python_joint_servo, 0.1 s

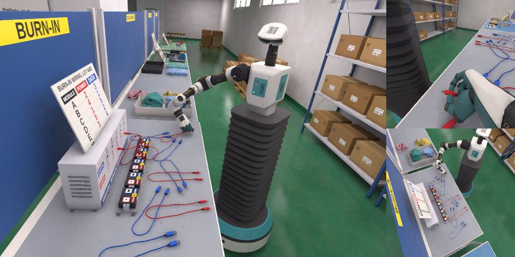R joints -15 64 100 111 -78 -46, 257 -352 872, -45 30 -84, 55 83 0, 0, tips 18 36 105, 21 56 107, 7 44 64, -10 41 57, -22 40 52. Torso joints 401. Base. Camera 1372 600 1619, -68 -58 -44, -67 74 8
arm.servo_j([-0.254, 1.117, 1.745, 1.929, -1.356, -0.807])
arm.gripper.move(0.000)
arm.move_thumb(0.018, 0.036, 0.105)
arm.move_index(0.021, 0.056, 0.107)
arm.move_middle(0.007, 0.044, 0.064)
arm.move_ring(-0.010, 0.041, 0.057)
arm.move_little(-0.022, 0.040, 0.052)
torso.move(0.401)
base.move(0.000, 0.000, 0.000)

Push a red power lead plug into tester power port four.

arm.servo_j([-0.241, 1.190, 1.788, 1.951, -1.313, -0.658])
arm.move_thumb(0.019, 0.043, 0.102)
arm.move_index(0.021, 0.048, 0.103)
arm.move_middle(0.007, 0.045, 0.062)
arm.move_ring(-0.010, 0.041, 0.056)
arm.move_little(-0.021, 0.041, 0.051)
